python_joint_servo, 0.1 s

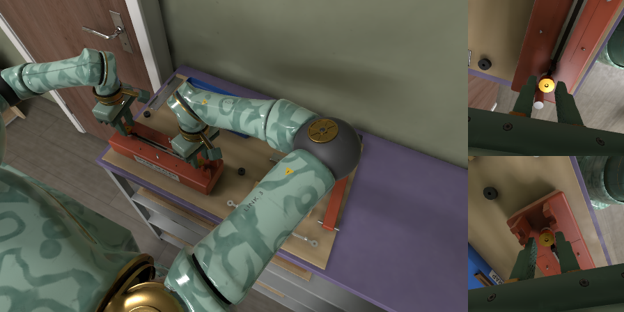R joints 114 24 -112 113 -106 83 166, 410 -77 104, 0 0 -100, -97 26 0, 28. L joints 71 39 -63 120 129 -139 -136, 411 162 101, -1 1 -100, -99 -13 1, 28. Torso joints 315. Base. Camera 101 -322 739, 48 23 -85, 44 -90 1
right.servo_j([1.992, 0.423, -1.962, 1.977, -1.847, 1.456, 2.894])
right.gripper.move(0.028)
left.servo_j([1.232, 0.678, -1.093, 2.089, 2.255, -2.427, -2.372])
left.gripper.move(0.028)
torso.move(0.315)
base.move(0.000, 0.000, 0.000)

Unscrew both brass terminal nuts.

right.servo_j([1.990, 0.423, -1.965, 1.976, -1.848, 1.453, 2.885])
right.gripper.move(0.000)
left.servo_j([1.230, 0.679, -1.092, 2.090, 2.253, -2.426, -2.374])
left.gripper.move(0.000)
